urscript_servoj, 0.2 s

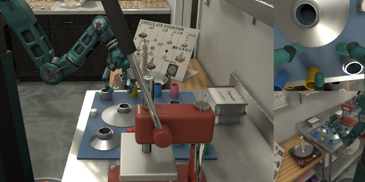R joints -25 16 123 -26 -104 -150, 451 123 971, 4 5 -100, -95 32 -2, 63, tips 0 -40 152, 34 20 152, -34 20 153. Torso joints 710. Base. Camera 916 -831 1458, -35 83 -43, 92 39 0
servoj([-0.4308, 0.2759, 2.1532, -0.4504, -1.8084, -2.6130])
rq_move(147)
set_thumb([0.000, -0.040, 0.152])
set_index([0.034, 0.020, 0.152])
set_middle([-0.034, 0.020, 0.153])
set_torso([0.710])
set_base([0.000, 0.000, 0.0000])

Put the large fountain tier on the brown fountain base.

servoj([-0.3051, 0.3217, 2.0622, -0.4147, -1.7807, -2.6875])
rq_move(146)
set_index([0.035, 0.020, 0.152])
set_base([0.000, 0.000, -0.0001])
